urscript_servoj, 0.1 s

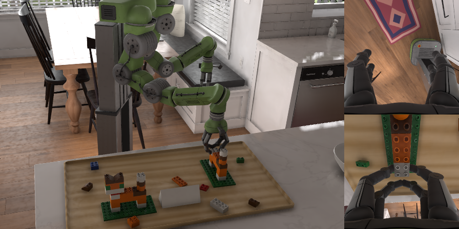R joints 21 -27 88 47 128 137 -99, 444 -340 89, 0 -1 -100, -90 -43 0, 24, tips 19 -19 146, 18 21 146, -18 6 141, -18 -4 140. L joints 40 -39 72 82 65 -154 115, 316 397 72, 0 0 -100, 0 -100 0, 126, tips 18 74 147, 18 -74 147, -18 -74 147, -18 74 147. Torso joints 810. Base. Camera 530 -1779 982, -17 87 -46, 98 20 3
servoj([0.3691, -0.4733, 1.5373, 0.8179, 2.2275, 2.3946, -1.7231]) # right
rq_move(206) # right
set_thumb([0.019, -0.019, 0.146]) # right
set_index([0.018, 0.021, 0.146]) # right
set_middle([-0.018, 0.006, 0.141]) # right
set_ring([-0.018, -0.004, 0.140]) # right
servoj([0.7026, -0.6754, 1.2505, 1.4305, 1.1320, -2.6810, 2.0001]) # left
rq_move(0) # left
set_thumb([0.018, 0.074, 0.147]) # left
set_index([0.018, -0.074, 0.147]) # left
set_middle([-0.018, -0.074, 0.147]) # left
set_ring([-0.018, 0.074, 0.147]) # left
set_torso([0.810])
set_base([0.000, 0.000, 0.0000])

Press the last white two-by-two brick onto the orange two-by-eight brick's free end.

servoj([0.3702, -0.4711, 1.5403, 0.8119, 2.2260, 2.4005, -1.7285]) # right
rq_move(231) # right
set_thumb([0.019, -0.020, 0.146]) # right
set_index([0.018, 0.021, 0.147]) # right
set_middle([-0.018, 0.006, 0.142]) # right
set_ring([-0.018, -0.004, 0.141]) # right
